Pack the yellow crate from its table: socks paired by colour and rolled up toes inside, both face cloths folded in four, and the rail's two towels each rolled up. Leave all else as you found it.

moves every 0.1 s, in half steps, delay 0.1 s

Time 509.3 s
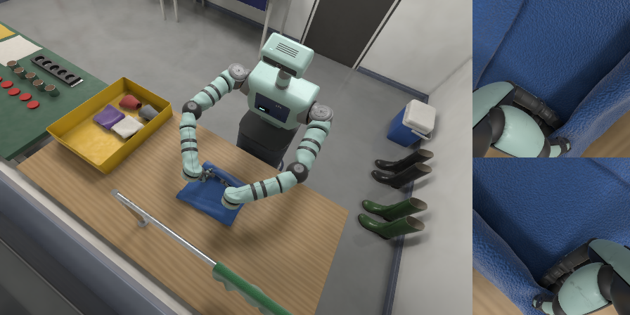C558 R490748380549544575477590463005t513530604i518548606m504548605e466690428 L528748355549544576523410537006t513471604i518452605m503452605e582694356

R501498502495500504500m499500500 L502498501495500504500t500494499i499504499m500502499
R502498501495500504500t500499500i499502499m499502500 L503498503495500504500t500499500i499499500m500499500
R501496502495500504500m500503500 L501496502495500504500t500501500i499497500m500497500
R501494502493500504500t500497500i499504500m500504500 L501494502493500504500t500502500i500497500m500496500
R501494502491500505500t500496500i500504500 L501494502491500507500t500504500i500496500m500495500
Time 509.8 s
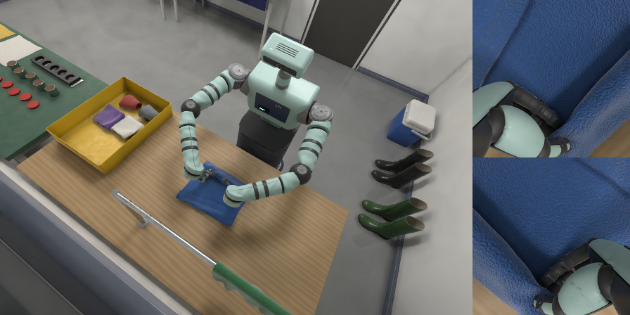C558 R490749379547550573473587458007t513530604i517549605m503550605e465690430 L528749355547550573527413542008t513471605i518450606m504451606e584693354

R502494501491500505500t500496500m501503500 L502494501491500507500m500497500e510508497
R501494502491500507500t500495500i501504500m501503500 L502494499493500504500t500504500i500496500m500497500
R500494500491500507500m500503500 L502494499493500504500t500502500i500498500
R499494498491500507500t500496500i500504500m500504500 L500494500491500507500t500504500i500496500m500496500
R497492497491500507500t500497500 L497492497490500507500t500502500i500498500m500498500
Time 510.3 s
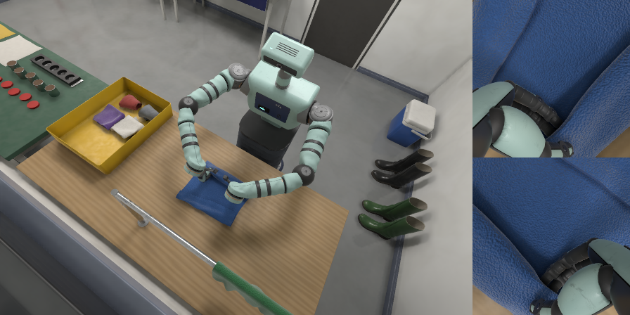C558 R490748378544559568469581450019t512524604i518555605m503555605e462688433 L528748354544558568531419549019t513476605i518445606m503445606e589693353

R496488493489500505500t500496500i500504500m500504500 L495488491490500507500t500504500i500496500m500496500
R493486490490500507500 L493486490490498507500t500502500i500498500m500498500
R493486490490500507500t500495500i500504500m500504500 L493486490490500507500t500505500i500495500m500495500
R493484491490500507500 L495484489490500507500t500502500i500498500m500498500
R496484493490500507500t500495500i500504500m500504500 L496484493488500508500t500505500i500495500m500495500
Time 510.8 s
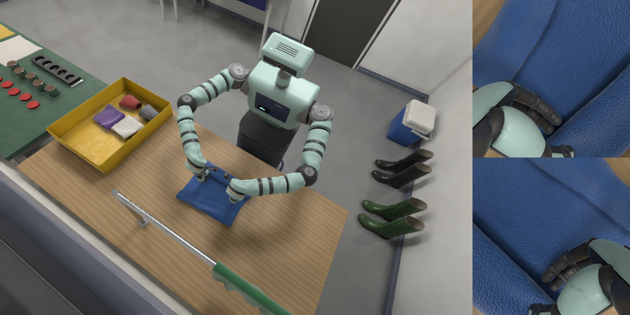C558 R487746375540568562464574443029t512519604i518560605m503560605e460685434 L525746351540568562536426557029t513481605i518440606m503440606e590691352

R499484496486500508500 L499484498486500508500t500502500i500499500m500498500
R501484504480500512500t500496500i500504500m500504500e483498519 L503484503482500511500t500505500i500496500m500496500
R504482507477500515500e480498524 L504482505479500514500t500502500i500499500m500499500
R507482509477500515500t500497500i500503500m500503500 L504482507476500517500t500505500i500496500m500496500
R507482509477500515500t501497500i500503500m500503500 L507482509476500517500t500502500i500498500m500498500
